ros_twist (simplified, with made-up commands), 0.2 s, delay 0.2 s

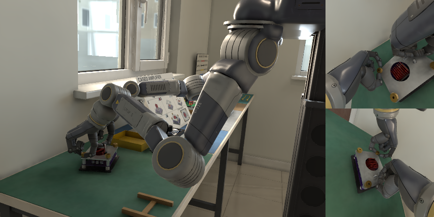R 554 126 38, 3 10 -99, 35 93 10, 0, tips 17 40 104, 20 51 106, 7 45 63, -10 43 56, -22 42 51. L 544 234 43, 0 0 -100, -98 -18 0, 6, tips 10 -32 107, 25 -61 109, 7 -44 70, -9 -41 62, -21 -40 56. Base. Camera 6 882 386, 38 -90 -21, -92 -40 5

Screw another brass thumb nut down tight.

right_twist: {linear: {x: 0.000, y: 0.000, z: 0.000}, angular: {x: 0.00, y: 0.00, z: 0.00}}
right_gripper: {position: 0.000}
right_thumb: {thumb_x: 0.000, thumb_y: 0.000, thumb_z: 0.000}
right_index: {index_x: 0.000, index_y: 0.000, index_z: 0.000}
right_middle: {middle_x: 0.000, middle_y: 0.000, middle_z: 0.000}
right_ring: {ring_x: 0.000, ring_y: 0.000, ring_z: 0.000}
right_little: {little_x: 0.000, little_y: 0.000, little_z: 0.000}
left_twist: {linear: {x: 0.000, y: 0.000, z: 0.000}, angular: {x: 0.00, y: 0.00, z: 0.00}}
left_gripper: {position: 0.000}
left_thumb: {thumb_x: -0.001, thumb_y: -0.030, thumb_z: -0.005}
left_index: {index_x: 0.006, index_y: 0.037, index_z: -0.006}
left_middle: {middle_x: 0.000, middle_y: 0.000, middle_z: 0.000}
left_ring: {ring_x: 0.000, ring_y: 0.000, ring_z: 0.000}
left_little: {little_x: 0.000, little_y: 0.000, little_z: 0.000}
cmd_vel: {linear: {x: 0.000, y: 0.000}, angular: {z: 0.00}}
